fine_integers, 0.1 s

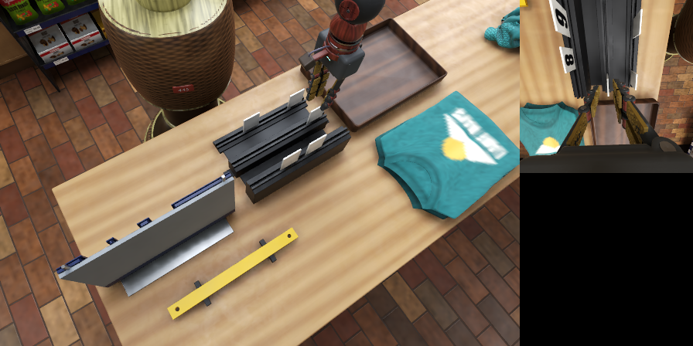R 400 331 964, 0 -1 -100, -94 -35 0, 28. Camera 830 49 1627, -37 13 -92, 21 98 6
40041,33136,96393,25758,-17872,140,2800

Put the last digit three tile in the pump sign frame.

39376,34465,92393,25825,-17903,15,2800
